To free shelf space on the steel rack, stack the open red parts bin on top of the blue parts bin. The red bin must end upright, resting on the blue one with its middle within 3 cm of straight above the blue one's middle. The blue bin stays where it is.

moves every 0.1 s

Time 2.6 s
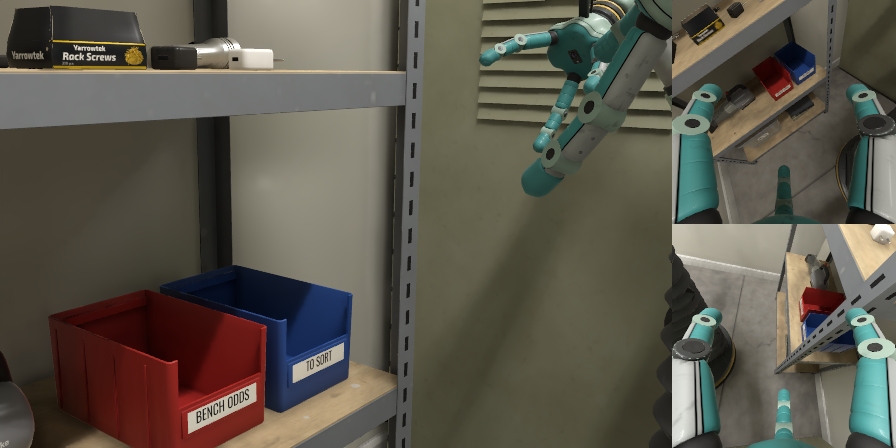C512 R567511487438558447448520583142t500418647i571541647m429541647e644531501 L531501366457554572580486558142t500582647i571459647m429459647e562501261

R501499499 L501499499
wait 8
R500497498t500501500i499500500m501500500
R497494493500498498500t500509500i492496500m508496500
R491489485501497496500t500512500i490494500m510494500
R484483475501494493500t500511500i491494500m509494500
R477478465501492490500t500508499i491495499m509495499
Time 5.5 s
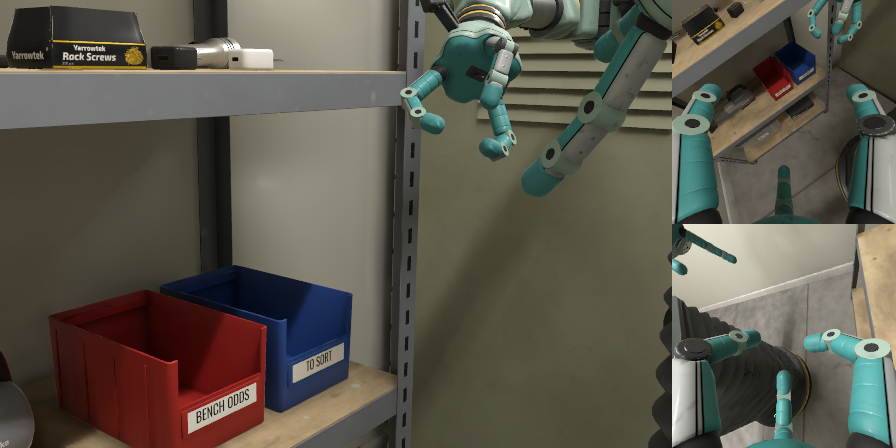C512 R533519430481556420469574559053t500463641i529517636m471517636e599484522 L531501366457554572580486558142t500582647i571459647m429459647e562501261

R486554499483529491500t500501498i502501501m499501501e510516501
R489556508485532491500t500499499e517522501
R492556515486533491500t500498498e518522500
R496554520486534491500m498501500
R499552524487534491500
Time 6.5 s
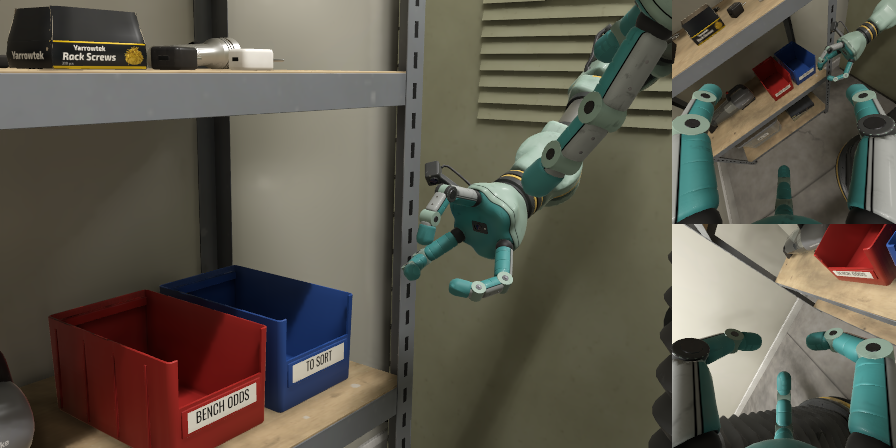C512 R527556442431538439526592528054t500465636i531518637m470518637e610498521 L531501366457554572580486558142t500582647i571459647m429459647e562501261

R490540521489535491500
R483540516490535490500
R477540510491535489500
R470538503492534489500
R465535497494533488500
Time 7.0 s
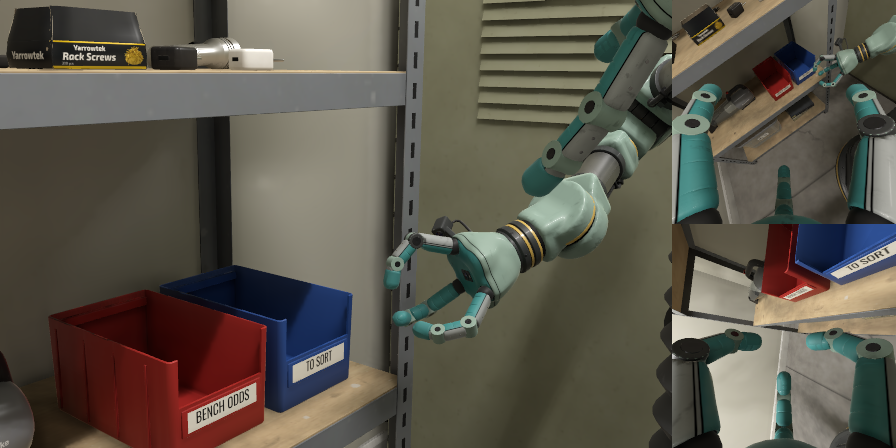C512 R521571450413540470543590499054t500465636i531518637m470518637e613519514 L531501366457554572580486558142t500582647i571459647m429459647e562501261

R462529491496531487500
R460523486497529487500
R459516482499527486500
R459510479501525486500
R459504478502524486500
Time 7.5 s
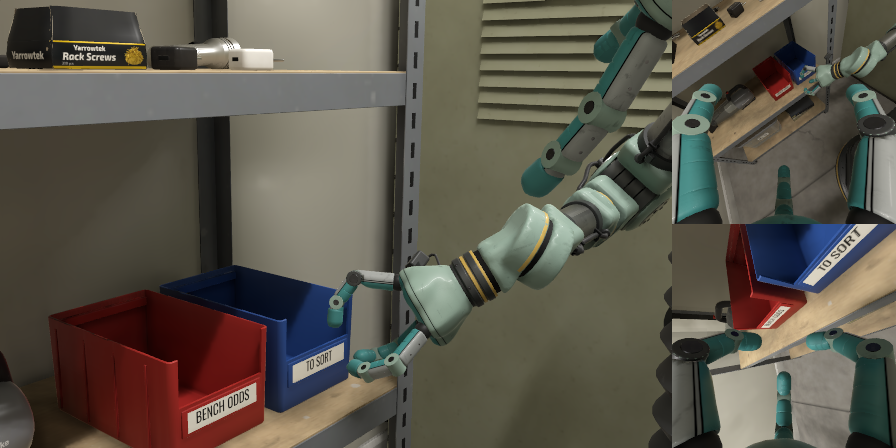C512 R506582448415553503551582475054t500465636i531518637m470518637e601544495 L531501366457554572580486558142t500582647i571459647m429459647e562501261

R460499477503523485500
R460495476503523485500
R461493476504522485500
R465492476504521486500
R469492477505519487500
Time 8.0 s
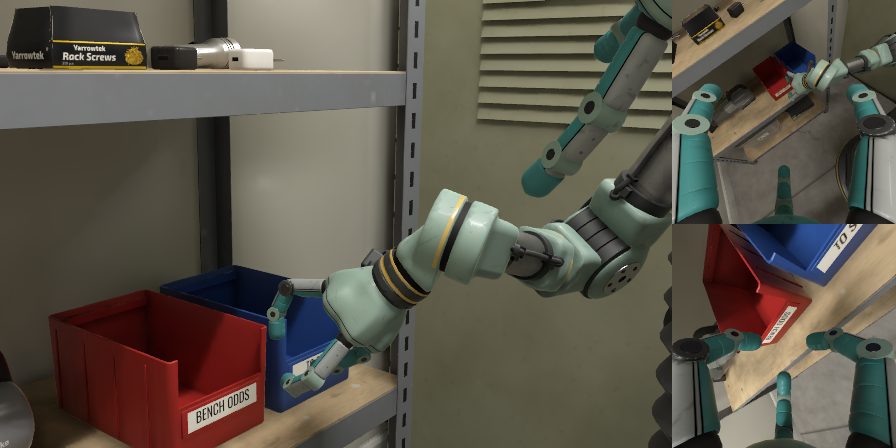C512 R489582440433568530556573460054t500465636i531518637m470518637e581558466 L531501366457554572580486558142t500582647i571459647m429459647e562501261

R476492480504515489500
R482493484504512492500
R490495490
R495496495501504497500
hold
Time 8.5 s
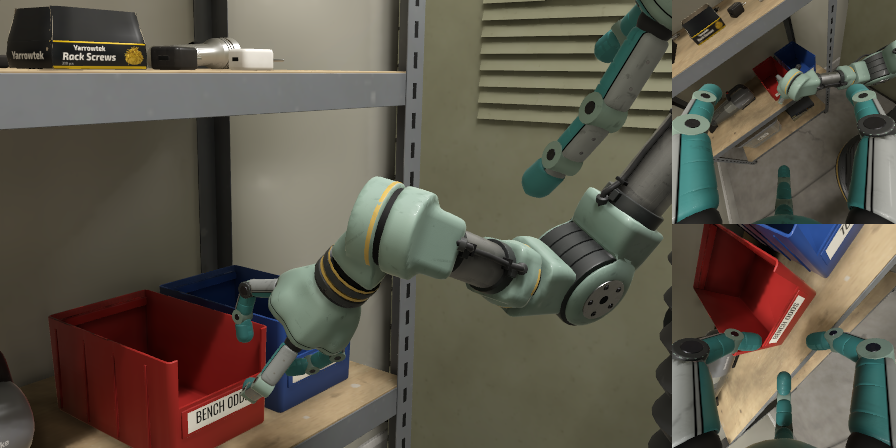C512 R482581435446573542557568455054t500465636i531518637m470518637e569558447 L531501366457554573580486558142t500582647i571459647m429459647e562501261

R500498500
R501499500500500500500
hold
R500500501t500502499i497498496m503498496
R496505504t500504497i498499499m502499499
R491511509t500507497i492495497m508495497
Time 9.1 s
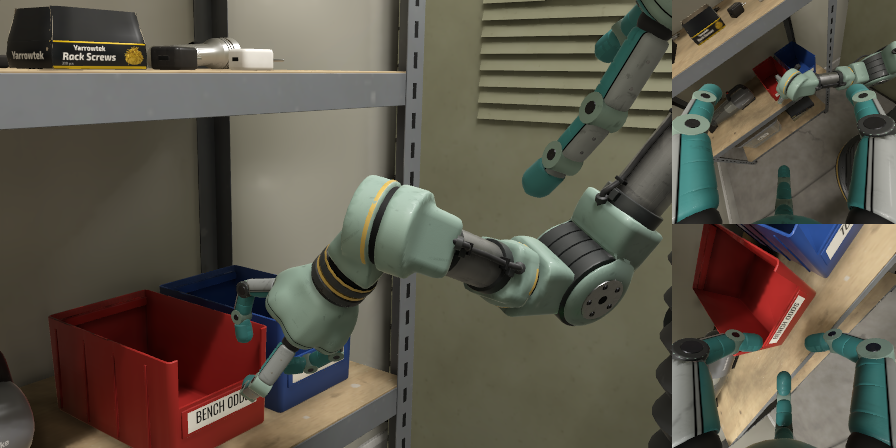C512 R482581435447573543557568454050t500467635i529516635m472516634e569558447 L531501366457554573580486558142t500582647i571459647m429459647e562501261

R484519515t500502498i500500499m500500499
R478527519t500502500i494497497m506497497
R473535522500500501500t500498500i502501499m498501499
R473540522
R478542519t500499499
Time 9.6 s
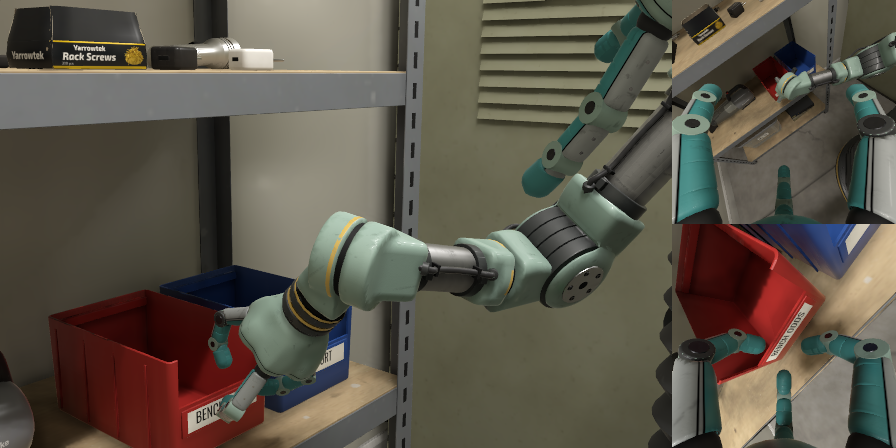C512 R474592441447573543557568454044t500469633i526515633m474515633e565554452 L531501366457554573580486558142t500582647i571459647m429459647e562501261

R484540515
R491535509
R496527505
R499517502
hold
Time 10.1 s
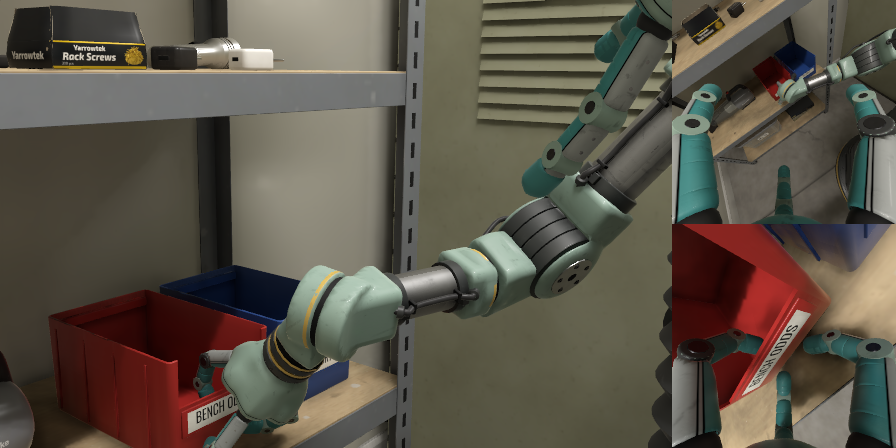C512 R469605445447573543557568454046t500469633i527516633m473515633e562552452 L531501366457554573580486558142t500582647i571459647m429459647e562501261

hold
hold
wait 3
R501498500
R502497500
hold
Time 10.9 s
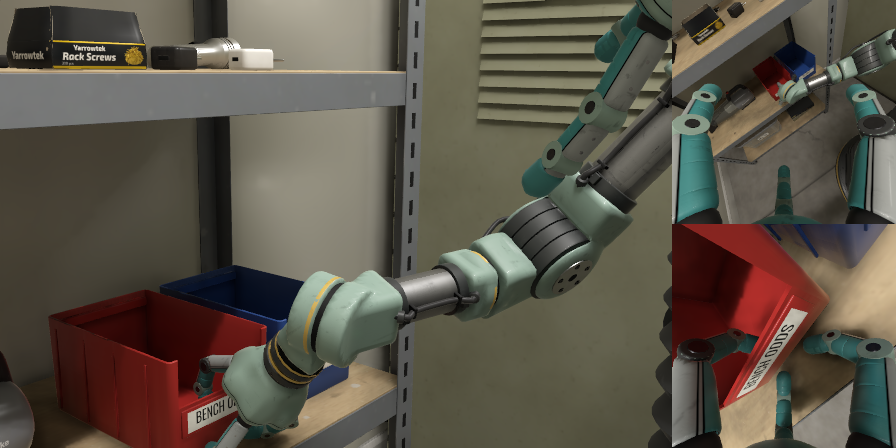C512 R469606445447573543557568454046t500469633i527516633m473515633e562552452 L531501366457554573580486558142t500582647i571459647m429459647e562501261

hold
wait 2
Rt500504500i495497500m504498500
hold
Ri495497500m504498500
Rt500506500i495497500m504497500
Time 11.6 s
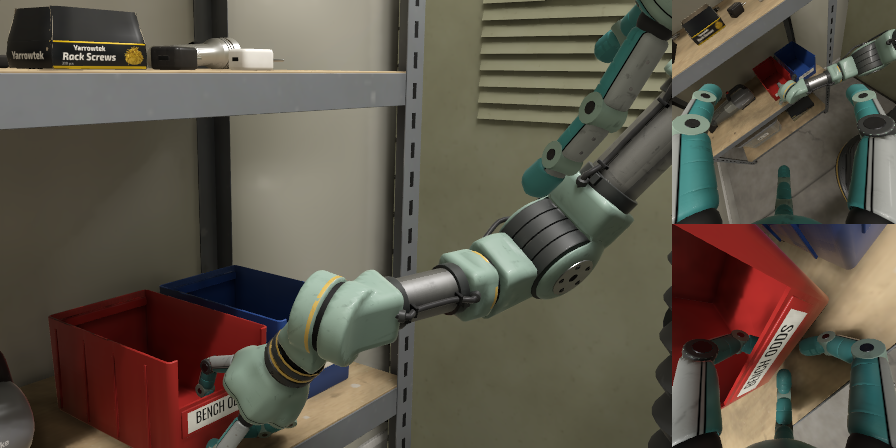C512 R470606445447573543557568454038t500472633i523513633m476514633e562552453 L531501366457554573580486558142t500582647i571459647m429459647e562501261

Ri495497500m504497500
Ri495497500m504498500
Rt500503500i495497500m505498500
Rt500503500i495497500m505498500
Rt500504500i495497500m504497500
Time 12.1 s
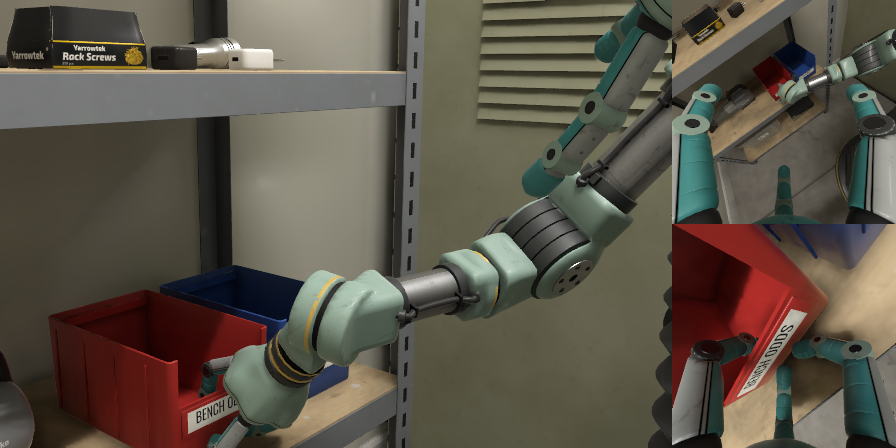C512 R470606445447573543557568454023t500479633i516509633m483510633e562552452 L531501366457554573580486558142t500582647i571459647m429459647e562501261

Rt500504500i495497500m504497500
Rt500502500i495497500m504497500
Rt500499499i495497499m505498500
Ri495497499m505498500
Ri495496499m505498500
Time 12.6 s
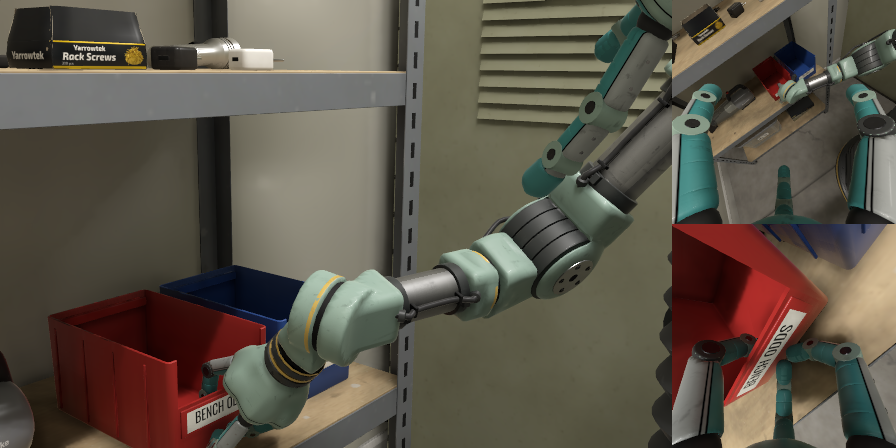C512 R470606445447573543557568454014t500480633i509506633m488507633e562552452 L531501366457554573580486558142t500582647i571459647m429459647e562501261

Ri496497500m505497500
Ri496497500m505497500
Rm505497500
Rt500509496i492495493m508495493
Rt500516491i484490484m516491484
Rt500521486i479488476m521488476
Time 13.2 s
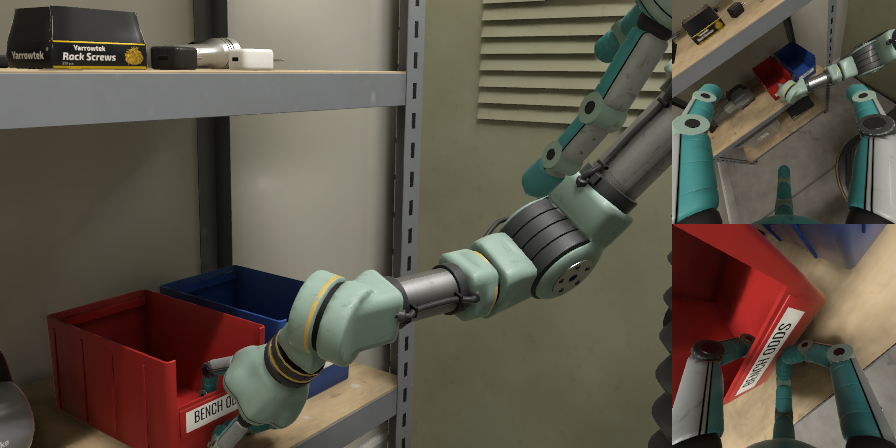C512 R470606445447573543557568454005t500480633i505503632m494503632e562552452 L531501366457554573580486558142t500582647i571459647m429459647e562501261

Ri480489479m520489479
Rt500520486i479489480m521489480
R501498500501501502500m521490481
R501496500503501504500i479490481
R501493500506501508500
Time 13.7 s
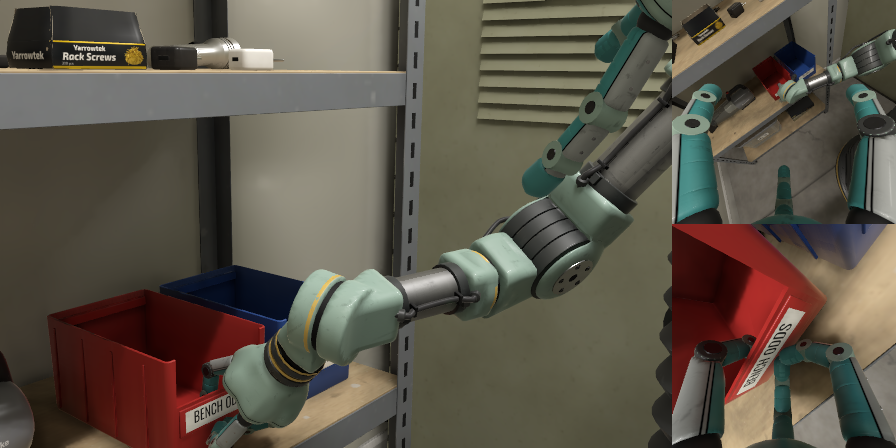C512 R470605445447573543556569454004t500481634i505501630m494501630e562552452 L531501366457554573580486558142t500582647i571459647m429459647e562501261

R502489499509500511500
R501475499510500512500
R501455499508500510500t500520483
R501437500
R501426501
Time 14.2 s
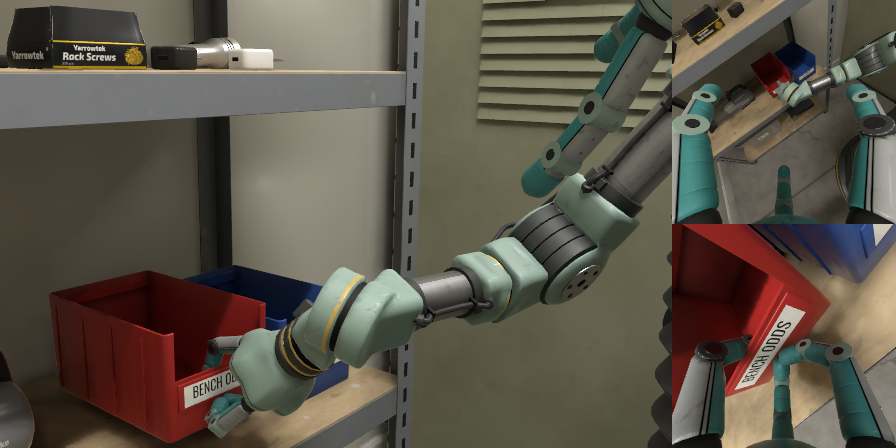C512 R469595445439562550548579461004t500481636i505500630m494501630e565554453 L531501366457554573580486558142t500582647i571459647m429459647e562501261

R502428500
R501434501
R501445500
R501456500
R501469500
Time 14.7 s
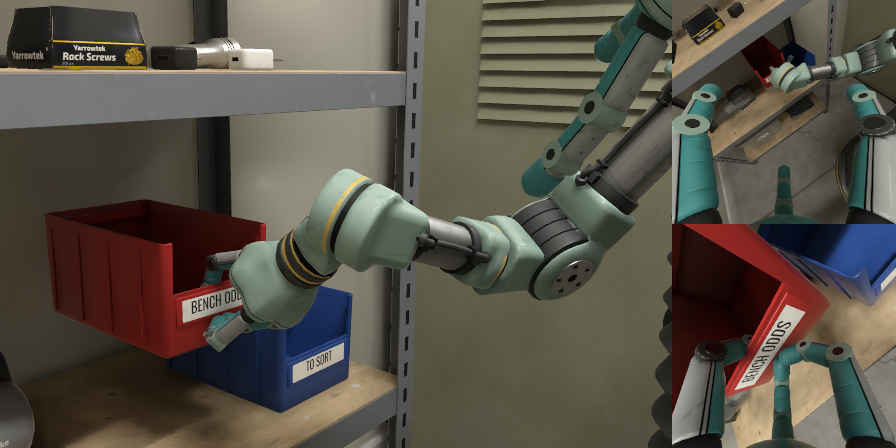C512 R470574445439561550547579461004t500481636i505500630m494501630e563552453 L531501366457554573580486558142t500582647i571459647m429459647e562501261

hold
hold
hold
R501497500502500502500
hold
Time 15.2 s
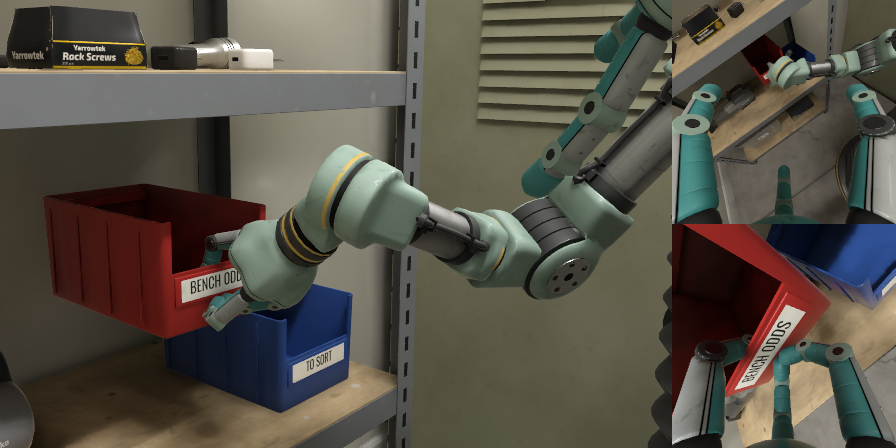C512 R469568445439561550547579461004t500481636i505500630m494501630e562552452 L531501366457554573580486558142t500582647i571459647m429459647e562501261

hold
hold
R506498507501501502500
R512498515
R520498526501502501500
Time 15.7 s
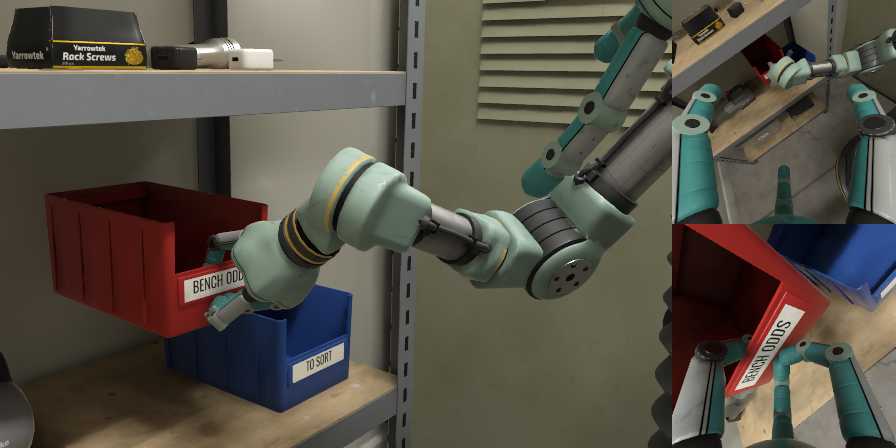C512 R470568446438560551547580462004t500481636i505500630m494501630e563552453 L531501366457554573580486558142t500582647i571459647m429459647e562501261

R526498535501503501500
R533499544501503501500
R538499551501504501500
R541500554501504501500
R540500554501504501500
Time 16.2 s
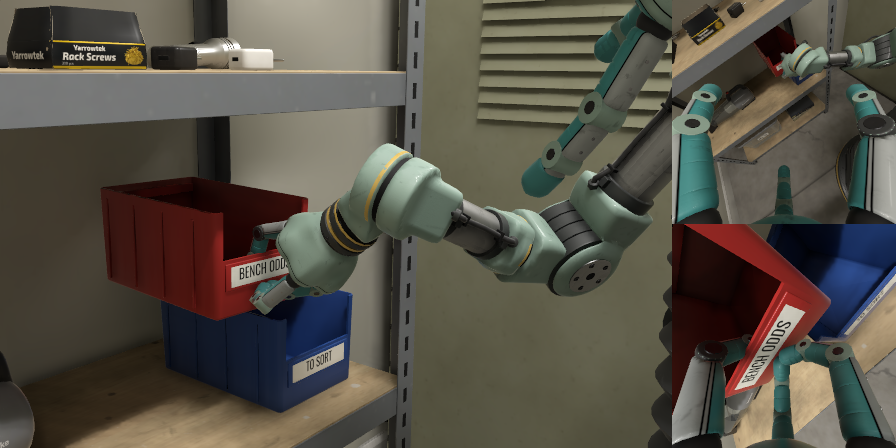C512 R482569462441560553545580460004t500481636i505500630m494501630e574555465 L531501366457554573580486558142t500582647i571459647m429459647e562501261

R536503548501504500500
R529506539
R520511526
R512514515502501501500
R506511507
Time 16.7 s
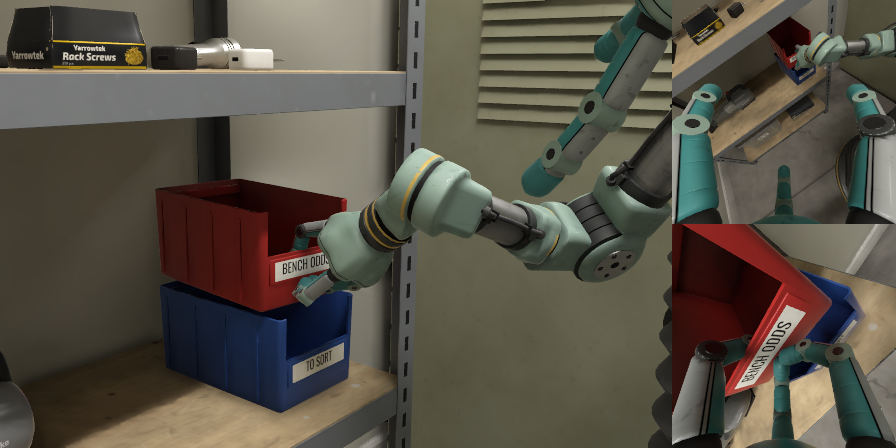C512 R493572476443561555544579458004t500481636i505500630m494501630e586554477 L531501366457554572580486558142t500582647i571459647m429459647e562501261

hold
hold
hold
hold
R501499500500500500500t500518485i483492486m518493486
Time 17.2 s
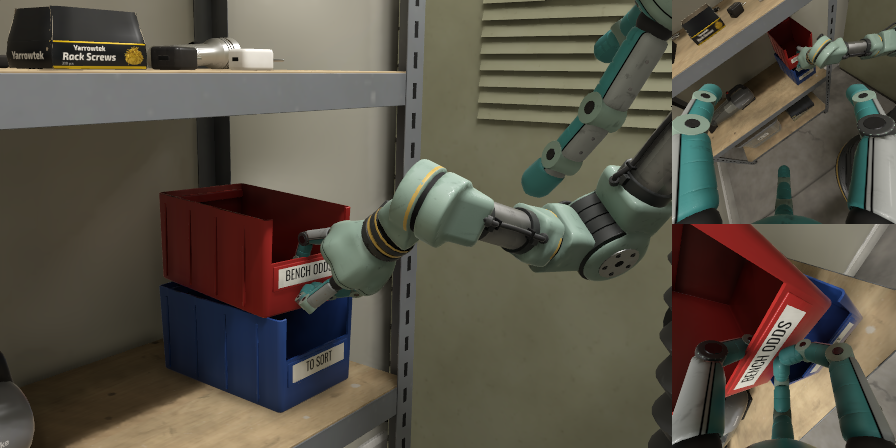C512 R493574477443560556544580459004t500481636i505500630m494500630e587554477 L531501366457554572580486558142t500582647i571459647m429459647e562501261

Rt500506493i498501498m502502498
Rt500490500i518513506m483513506
Rt500484501i526517507m477516507
Rt500483502i526516507m476515507
Rt500491501m487508503
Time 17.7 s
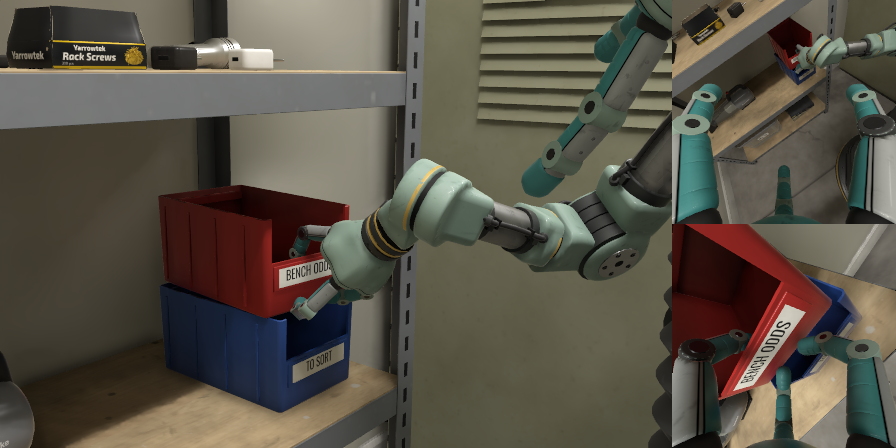C512 R493574477443561555544580459038t500469636i522512635m478512636e587554477 L531501366457554573580486558142t500582647i571459647m429459647e562501261

Rt500498500i506503501
Rt500501499i501501500
R501494500t500502499
R502487499i499500500m500500499
R503477498t500500501
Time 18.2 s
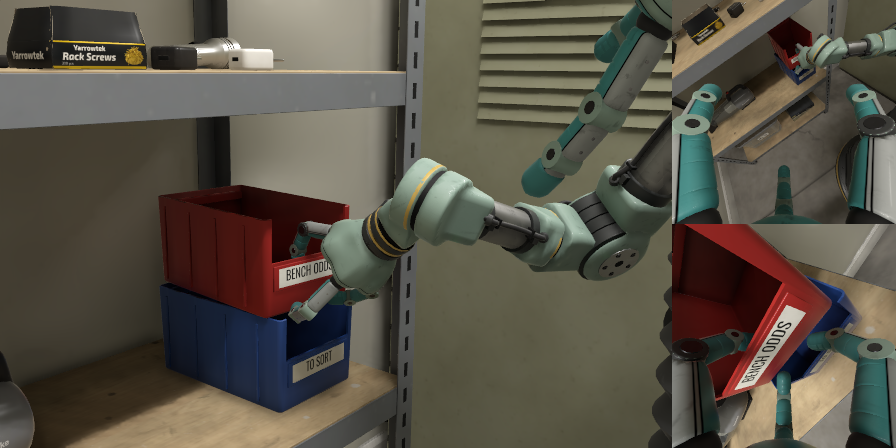C512 R494573477443560556544580459055t500465636i531518637m469517637e587554477 L531501366457554573580486558142t500582647i571459647m429459647e562501261

R505467495499500499500
R513466487498500498500
R525473476497500497500
R536484466496500495500
R542491461495500495500
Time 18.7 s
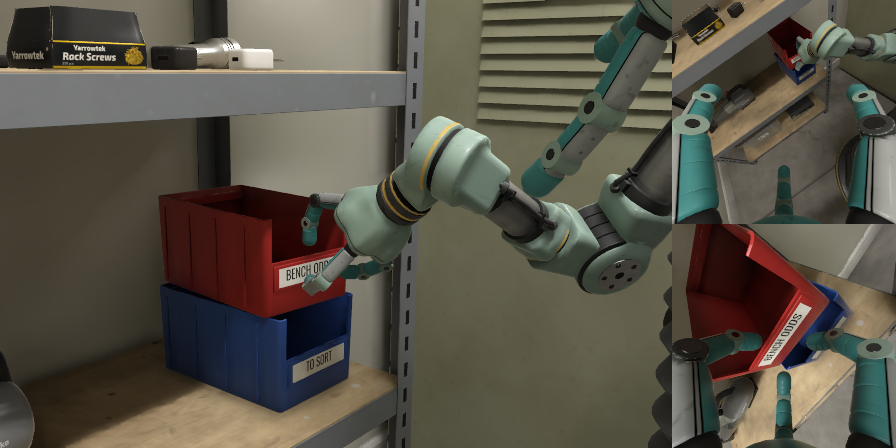C512 R499563471444563554546577457054t500465637i531518637m470517636e586558470 L531501366457554573580486558142t500582647i571459647m429459647e562501261

R541495461495501495500
R537497465495501495500
R531498471496501495500
R524498477497500496500
R517498485
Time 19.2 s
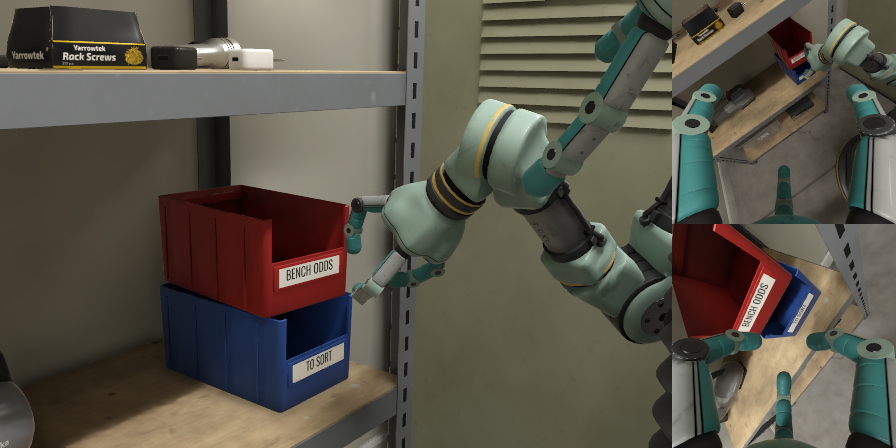C512 R512562458449570550551571452054t500465637i531518637m470517636e591566452 L531501366457554573580486558142t500582647i571459647m429459647e562501261

hold
R505499496
hold
hold
hold
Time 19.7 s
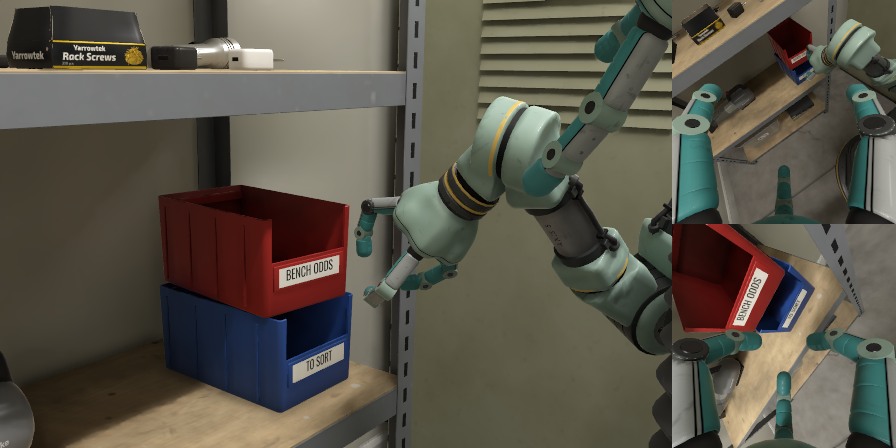C512 R515562456449571549552571452054t500465637i531518637m470517636e592567448 L531501366457554573580486558142t500582647i571459647m429459647e562501261

hold
hold
hold
hold
hold
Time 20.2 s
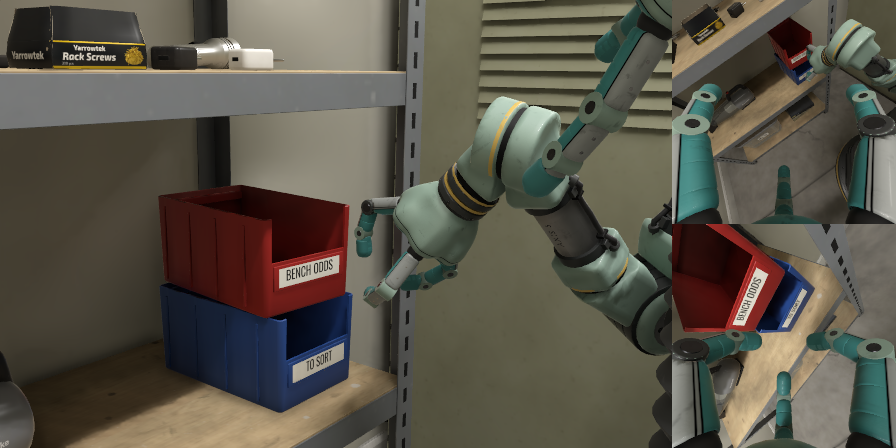C512 R515562456449571549552571452054t500465637i531518637m470517636e592567448 L531501366457554573580486558142t500582647i571459647m429459647e562501261

hold
hold
hold
hold
hold
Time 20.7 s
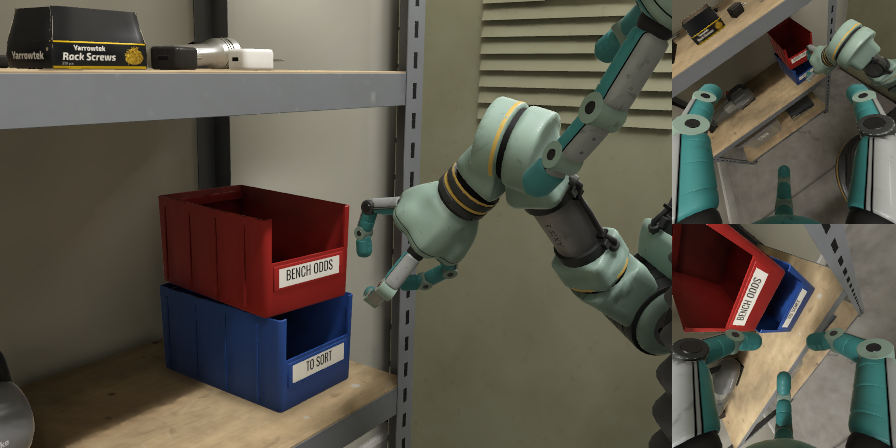C512 R515562456449571549552571452054t500465637i531518637m470517636e592567448 L531501366457554573580486558142t500582647i571459647m429459647e562501261

done
